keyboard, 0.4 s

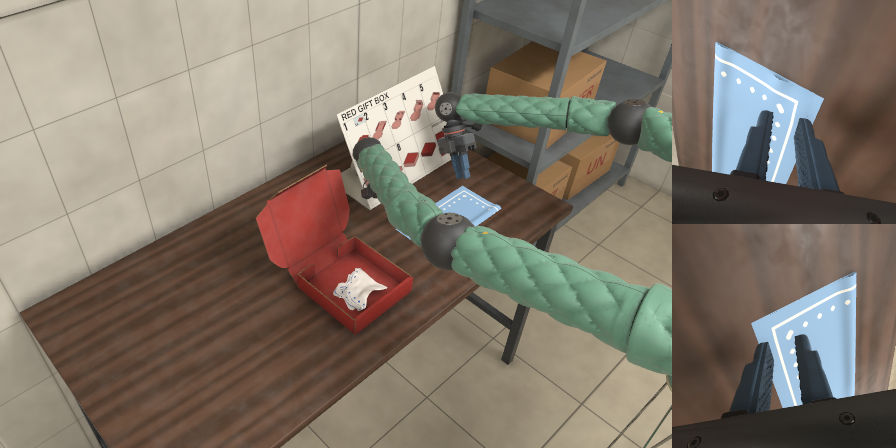R 384 1162 1492, 22 83 -50, 57 -53 -63, 21. L 185 1163 1307, 48 84 -27, -58 53 62, 21. Base. Camera 1214, 0 68 74, 100 0 0

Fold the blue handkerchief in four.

R> a3 r7 s11 i3 e4 l1 z10 L> d6 r20 s15 i5 j4 z6
